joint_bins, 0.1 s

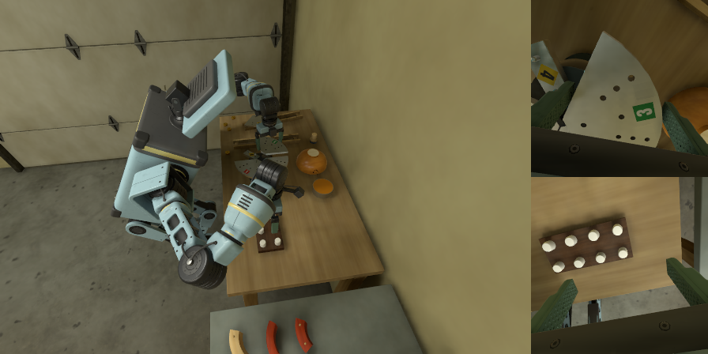R joints 139 70 -80 115 -73 110 -132, 420 -362 1025, 1 0 -100, 0 -100 0, 110. L joints 129 28 -84 103 99 -96 2, 484 92 948, 1 -2 -100, 96 28 0, 106. Torso joints 337. Base. Camera 331 -851 1769, 9 66 -74, 99 -14 0

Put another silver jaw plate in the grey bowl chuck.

128 128 128 128 128 128 128 255 128 128 128 129 128 128 128 224 128 128 128 128
